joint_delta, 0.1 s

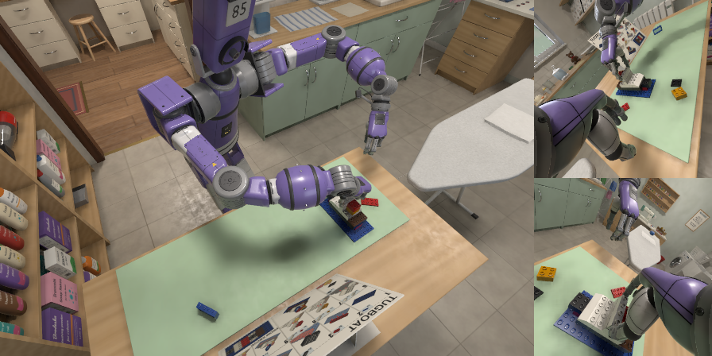R joints 104 10 -82 65 96 -58 -29, 566 104 975, 0 1 -100, 20 98 1, 38, tips 16 11 124, 16 83 125, 6 45 63, -10 43 56. L joints 136 77 -120 97 120 -52 -46, 480 336 1001, 0 0 -100, -59 81 0, 46, tips 16 -16 124, 24 -77 126, 6 -77 125, -10 -41 66. Torso joints 452. Base. Camera 733 -429 1729, -45 42 -79, 71 71 -3

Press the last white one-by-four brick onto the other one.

R489499498495496506493485t502532494i503468493r500500500 L499499500498501500499500t500500500i500500500m500501500r500500500
